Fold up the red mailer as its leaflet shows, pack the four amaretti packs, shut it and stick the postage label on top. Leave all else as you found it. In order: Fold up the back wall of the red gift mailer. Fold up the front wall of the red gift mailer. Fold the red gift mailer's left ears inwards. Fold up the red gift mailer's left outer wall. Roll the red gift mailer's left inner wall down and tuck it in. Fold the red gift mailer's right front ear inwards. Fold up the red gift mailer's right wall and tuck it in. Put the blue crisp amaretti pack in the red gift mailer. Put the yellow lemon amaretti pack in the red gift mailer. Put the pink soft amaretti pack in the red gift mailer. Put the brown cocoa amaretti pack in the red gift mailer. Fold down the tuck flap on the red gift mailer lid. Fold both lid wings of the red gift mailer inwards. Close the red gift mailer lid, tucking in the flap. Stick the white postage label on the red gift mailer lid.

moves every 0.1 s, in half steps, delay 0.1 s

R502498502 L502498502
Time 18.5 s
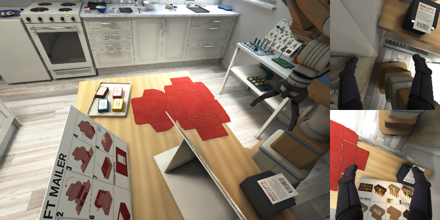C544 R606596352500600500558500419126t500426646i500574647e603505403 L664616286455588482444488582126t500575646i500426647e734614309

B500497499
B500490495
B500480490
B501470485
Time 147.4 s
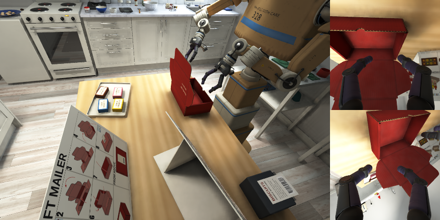C544 R542608477462567436530443424060t500461646i500538647e575567577 L564616424450585481536500407060t500538646i500462647e648590406

B492447526
B491443528
B491442529
B491439530
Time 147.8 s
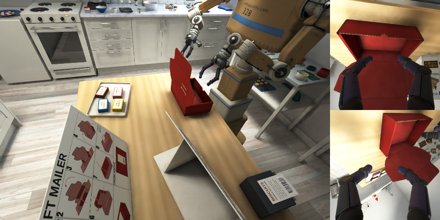C544 R537608491468567433536443426060t500461646i500538647e563567593 L564616440452585477543500410060t500538646i500462647e649590428

B491438530
B491435531
B491437531
B490436531
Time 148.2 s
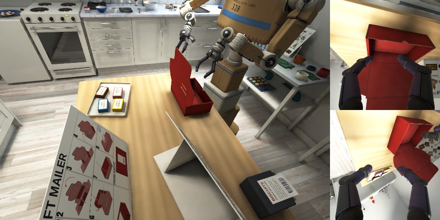C544 R530608507474567430542443430060t500461646i500538647e547567611 L561616459454585473551500414060t500538646i500462647e647590454

B491438530
B491437531
B491441529
B491441529
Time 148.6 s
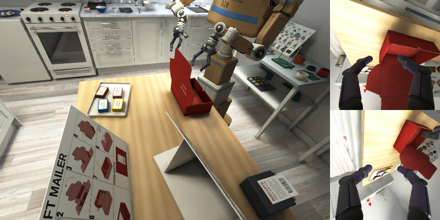C544 R522608522481566428549443434060t500461646i500538647e529567627 L558616477457585469559500419060t500538646i500462647e644590481

B492444528
B492449525
B492451524
B493454522
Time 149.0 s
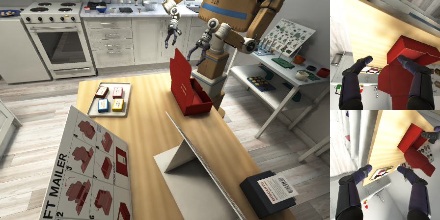C544 R514608534487567427554443438060t500461646i500538647e512567639 L553616492460585466565500424060t500538646i500462647e638590503

B494460520
B494463518
B495468515
B496474512
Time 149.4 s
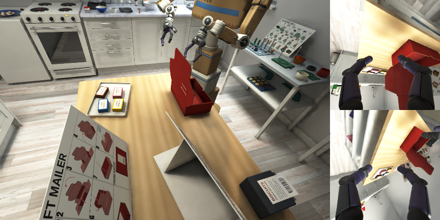C544 R508608543491566426557443442060t500461646i500538647e498567648 L549616503462585463570500428060t500538646i500462647e633590520

B497479510
B497485508
B498491505
hold
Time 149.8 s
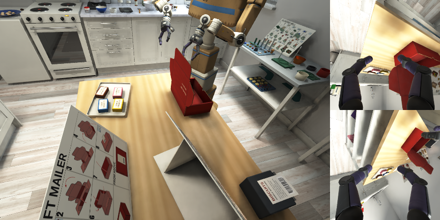C544 R504608547493566426559443443060t500461646i500538647e491567652 L547616508463585462572500430060t500538646i500462647e630590529

B502497501
B505494503
B509490505
B512485507
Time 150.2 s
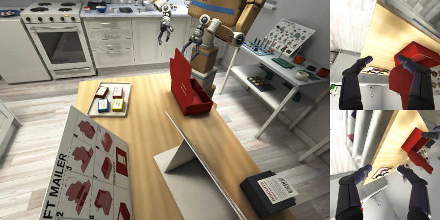C544 R503608546494567426560443444060t500461646i500538647e489567652 L546616508463585462572500431060t500538646i500462647e628590530

B515480510
B519475512
B522472513
B526468515
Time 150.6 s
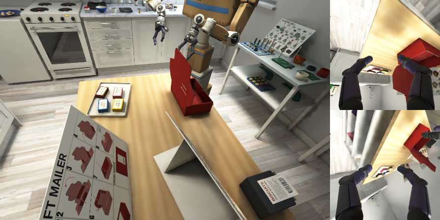C544 R493608545496566425561443446060t500461646i500538647e477567650 L537616508464585461574500433060t500538646i500462647e620590532

B529464517
B531460519
B533458521
B536455522
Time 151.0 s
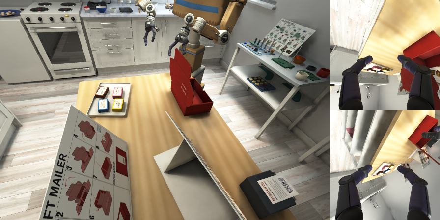C544 R475608540500567425564443449060t500461646i500538647e455567645 L521616506467585459578500437060t500538646i500462647e604590534

B539451523
B541448524
B542447525
B544446526
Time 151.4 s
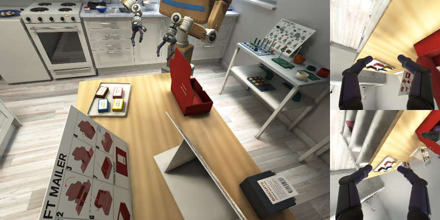C544 R453608533505567426567443454060t500461646i500538647e426567637 L501616502470585457582500443060t500538646i500462647e582590536

B545444527
B546443528
R500498502 B546443528
B546443527
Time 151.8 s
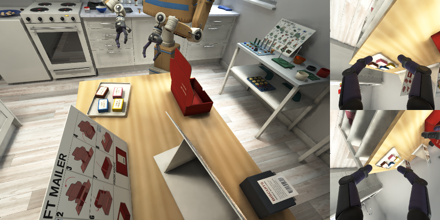C544 R428608523512566426571443459060t500461646i500538647e393567624 L479616496473585454587500450060t500538646i500462647e557590537

B545443527
B545443527
B545443527
B545445527
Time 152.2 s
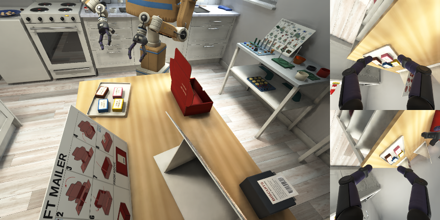C544 R404608511518566427574443465060t500461646i500538647e360567609 L456616489477585452590500457060t500538646i500462647e531590536

B543446526
B541449525
B541450525
B538453523
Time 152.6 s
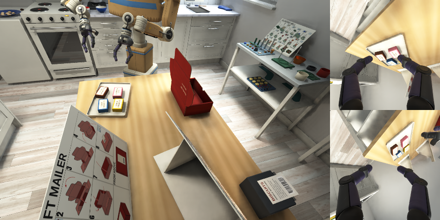C544 R382608498523566429577443471060t500461646i500538647e331567592 L436616479481585451593500464060t500538646i500462647e507590532

B535455521
B532459519
B530462518
B527465517
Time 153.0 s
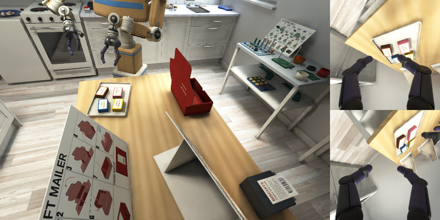C544 R365608486528566431578443476060t500461646i500538647e307567576 L420616471484585449596500470060t500538646i500462647e487590528

B524470514
B521473513
B517477511
B514482509
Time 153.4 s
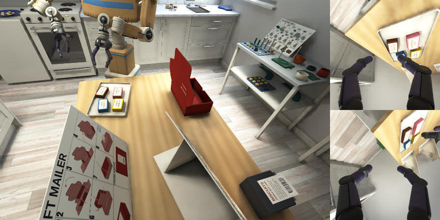C544 R354608477531567432579443480060t500461646i500538647e291567563 L410616464486585449597500475060t500538646i500462647e473590524

B511486507
B507490504
B504495502
hold
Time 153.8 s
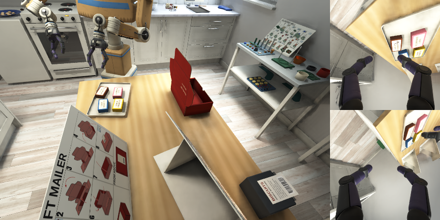C544 R349608473532566432580443481060t500461646i500538647e284567558 L405616462487585449597500476060t500538646i500462647e467590522

hold
hold
hold
hold
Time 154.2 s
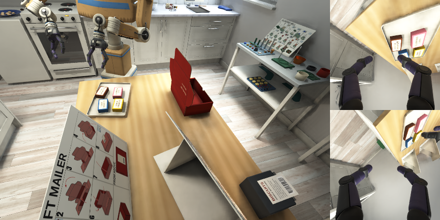C544 R349608473532566432580443481060t500461646i500538647e284567557 L406616462487585449597500476060t500538646i500462647e466590522

R502502502 L502502502
R504514501e508528503 L502514502e502516498
R504530501e511550504 L502532502e502534498
R503546504e511562506 L504546501e503544495
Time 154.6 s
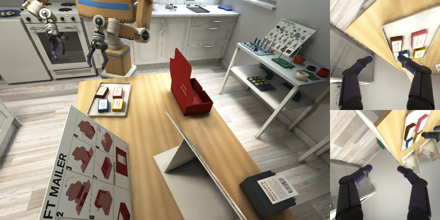C544 R349611473532566433580443481060t500461646i500538647e284569558 L406619462487585449597500476060t500538646i500462647e467591522

R500548502e511560508 L502548502e507540495
R502544502e509556507 L502544502e505540495
R502538502e506550501 L502538502e502540498
R502540502e506550501 L502540502e502542498
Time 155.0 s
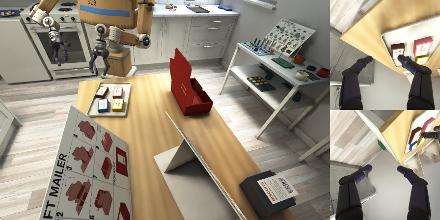C544 R349621473532566432580442481060t500461646i500538647e287582560 L406630462487585449597500476060t500538646i500462647e468600521

R502536500e506548501 L502538502e502540498
R502534502e506548499 L502534502e498540498
R502522502e505542495 L502522502e490540501
R502506502e505524493 Le492522501
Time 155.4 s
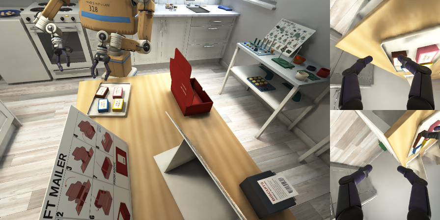C544 R349630473532567432580443481060t500461646i500538647e288592560 L406638462487585449597500476060t500538646i500462647e469609521

hold
L500498502
hold
hold
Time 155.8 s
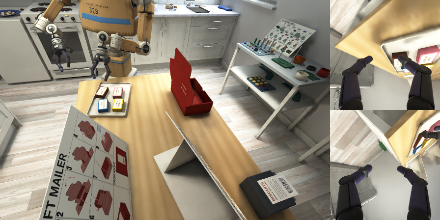C544 R349630473532566432580443481060t500461646i500538647e288595560 L406638462487585449597500476060t500538646i500462647e468612521

L504454497500498500500t500507500i500493500
L508414487500496500500
L516422457500488500500i500494500
L526452427500478498500
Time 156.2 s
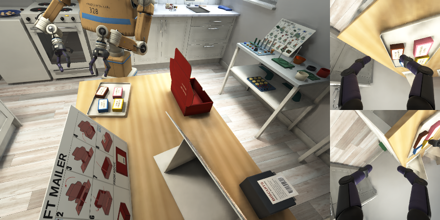C544 R349630473532566432580443481060t500461646i500538647e288595560 L407627459488585448598501478071t500544646i500457647e462612522

L531478410500474498500
L534494404498474500500
L534502404496472501500
L534506404494472499500
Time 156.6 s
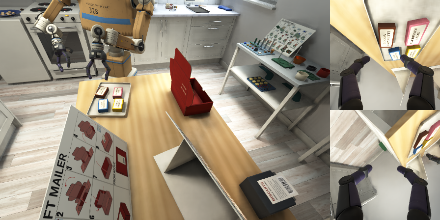C544 R349630473532566432580443481060t500461646i500538647e288595560 L413624439499585447600500498073t500545646i500456647e459604510

L532510404494474499500
L534516404494474501500
L532532414494476503500
L525542434494482503500
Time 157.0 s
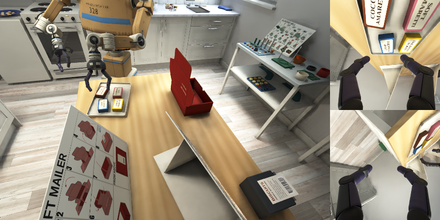C544 R349630473532566432580443481060t500461646i500538647e288595560 L420628417511583446598499518073t500545646i500455647e461593497

L518528461494490501500
hold
hold
hold
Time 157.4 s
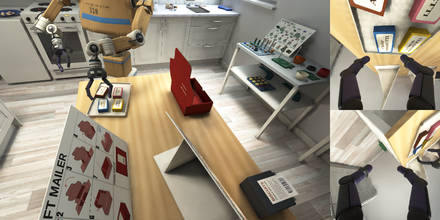C544 R349630473532566432580443481060t500461646i500538647e288595560 L423633410514582444597500524073t500545646i500455647e461587493

L504534499t500494500i500505500
L505566495
L506562497500502500500t500495500i500505500
L504546501t500495500i500505500
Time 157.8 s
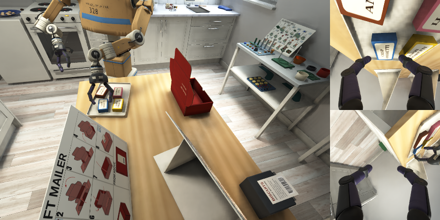C544 R349630473532566432580443481060t500461646i500538647e288595560 L423642409514582444597500524064t500540646i500459647e460587493

L501522504t500495500i500505500
L501504504t500495500i500505500
Lt500495500i500505500
Lt500495500i500505500
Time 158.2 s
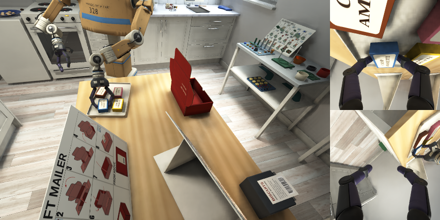C544 R349630473532566432580443481060t500461646i500538647e288595560 L423647409514582444597500523053t500534646i500465647e459588494

Lt500495500i500505500
Lt500499500i500505500
Lt500497500i500506499
Lt500491498i500515497
Lt500484496i500522494
L503494504t500484495i500523493
L503486504t500483495i500524492
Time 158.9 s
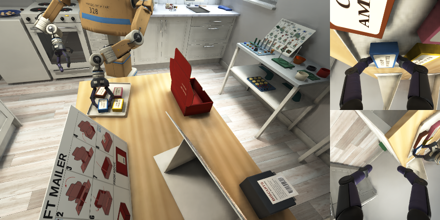C544 R349630473532566432580443481060t500461646i500538647e288595560 L423647409514582444597500523045t500530646i500469647e459588494

L503480504
L503484504i500524493
hold
hold
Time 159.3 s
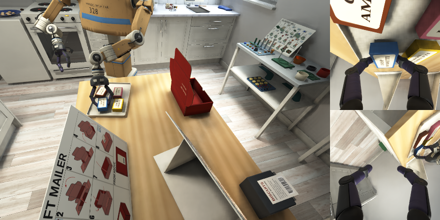C544 R349630473532566432580443481060t500461646i500538647e288595560 L423644409513582444597500523044t500530646i500470647e460588494

hold
R502492502 L502492502
R502480502e506488499 L502480502e494478499
R500464502e508472503 L502464502e494460499
R500450502e506462499 L501450504e494450499
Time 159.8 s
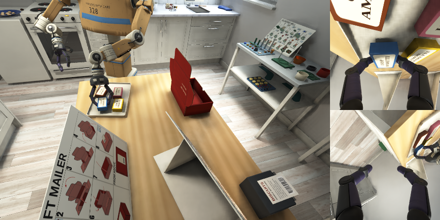C544 R350629473532566432580443481060t500461646i500538647e288594560 L423643409514582444597500523044t500530646i500470647e460587493

R503446504e505458493 L503444504e498452498
R502448502e505458493 L503448504e496452499
R502454500e506462497 L503456504e496454499
R502456502e506462499 L502456502e494452499
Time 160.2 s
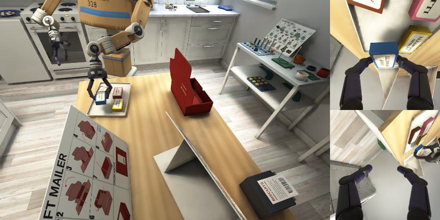C544 R349618473532566432580443481060t500461646i500538647e289586560 L423632409513582444597500523044t500530646i500470647e460577494

R503462504e506464501 L502460502e494452499
R502472502e507470507 L501472504e492456499
Re507488505
L503494504
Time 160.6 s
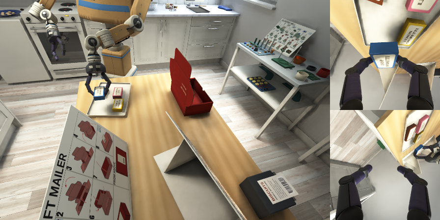C544 R350611473532567433580443481060t500461646i500538647e290578561 L423625409514582444597500523044t500530646i500470647e459568494

hold
hold
hold
hold
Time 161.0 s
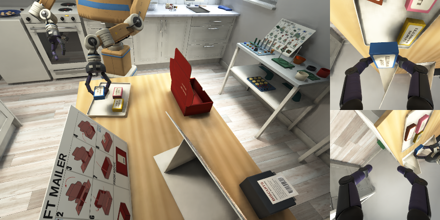C544 R349610473532567432580443481060t500461646i500538647e291578561 L423624409514582444597500523044t500530646i500470647e459567494

Le497486490
Le498478484
Le500476484
L526498524501500504500
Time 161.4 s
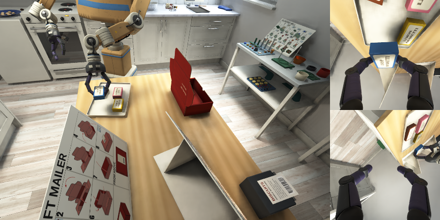C544 R349610473532566432580443481060t500461646i500538647e291578561 L423624409514582444597500523044t500530646i500470647e460565492

L556498552501502506500
R503496504 L579498569499502506500
L588498576499502506500
L588498578499500506500
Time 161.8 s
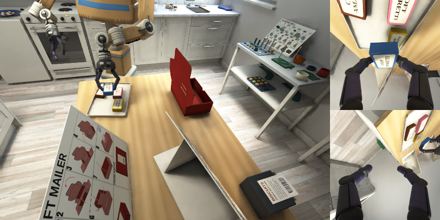C544 R349610473532566432580443481060t500461646i500538647e291578561 L435624420510582443597504522044t500530646i500470647e475574497

L586498576499500506500
L586498574499502506500e562542580
L586498574499502506500e551538585
L586498574499500506500e536538592
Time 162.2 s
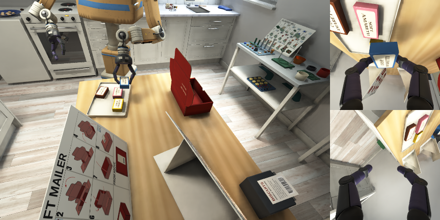C544 R349610473532566432580443481060t500461646i500538647e291578561 L453624436504581442597510520044t500530646i500470647e491586514

L586500576499500506500e521536598
L586498576499500504500e510530594
L588498576499500504500e526512583
L586500576499500504500e574484576
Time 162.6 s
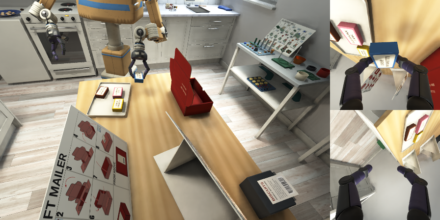C544 R350610473532566432580443481060t500461646i500538647e291578561 L470624452499580440597515519044t500530646i500470647e497593535

L588502576499500506500e606458586
L588500574499502506500e590452600
L587498572499502506500
L587496566499502504500
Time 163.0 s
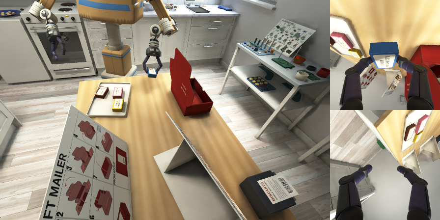C544 R350610473532566432580443481060t500461646i500538647e291578561 L489625468495580440596520518044t500530646i500470647e515586555

L590496564497500505500
L596496559497500505500
L597496552
R500498502 L603496537500500502500
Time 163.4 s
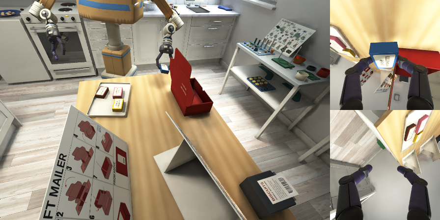C544 R350610473532566432580443481060t500461646i500538647e291578561 L509624481491579439596524517044t500530646i500470647e520577576

L602496519
L598494494500498498500
L590492465501496494500
L573492435502494490500
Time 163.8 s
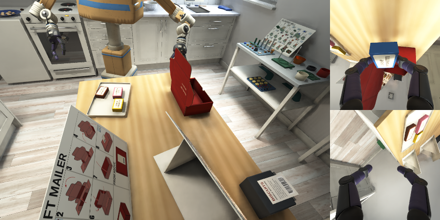C544 R350610473532567432580443481060t500461646i500538647e291578561 L531624482492579439595524518044t500530646i500470647e525570579

L550492414504494489500
L533492398504494487500
L521490396504494487500
L515492399504494487500e511488393
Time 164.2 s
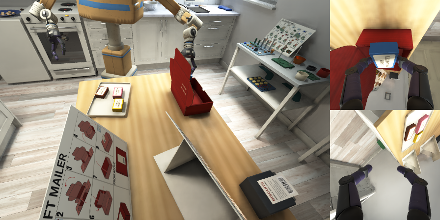C544 R350610473532567432580443481060t500461646i500538647e291578561 L542623462499581441596516521044t500530646i500470647e534566560

L517494394502494488500
L519500394502494488500
L519506396502494486500
L516520403502496488500
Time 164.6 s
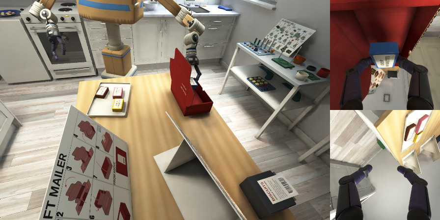C544 R350610473532567432580443481060t500461646i500538647e291578561 L547624439509582443596508526044t500530646i500470647e534563537

L512542415502496490500
L506568443501496492500
L500588472
L497580492499500496500
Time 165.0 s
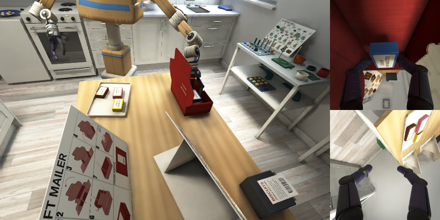C544 R350610473532567432580443481060t500461646i500538647e291578561 L550637424515582445596502528044t500530646i500470647e524564516

L494552501
L492524503
hold
hold
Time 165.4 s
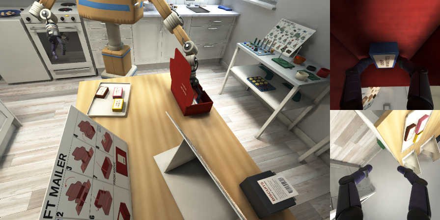C544 R350610473532567432580443481060t500461646i500538647e291578561 L550647423515582445596501528044t500530646i500470647e516565507

hold
L496496503
Lt500484496i500523494
Lt500492499i500511498
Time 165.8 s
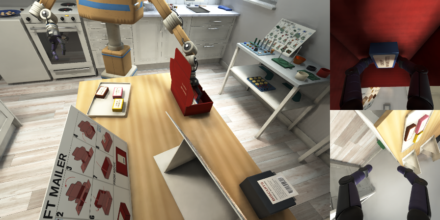C544 R350610473532567432580443481060t500461646i500538647e291578561 L550647423516582445596500528044t500530646i500470647e515564506

Lt500501500i500500501
Lt500502500i500498500
Lt500504500i500496500
Lt500511500i500489499
Lt500515500i500487500
Lt500510500i500490500
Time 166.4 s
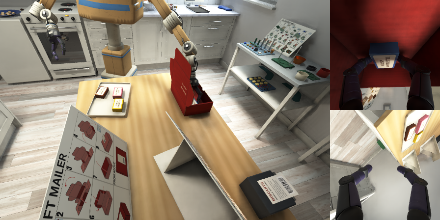C544 R350610473532567432580443481060t500461646i500538647e291578561 L550647423516582445596500528061t500539646i500462647e515564506

Li500496500
hold
hold
L497492505
L497486505
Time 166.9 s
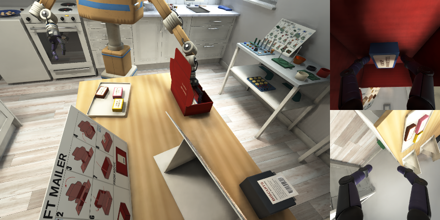C544 R350610473532567432580443481060t500461646i500538647e291578561 L549647423516582445596500528074t500546646i500455647e515564506

L499462506
L499424506e539502545
L493404521
L486408544500502500500
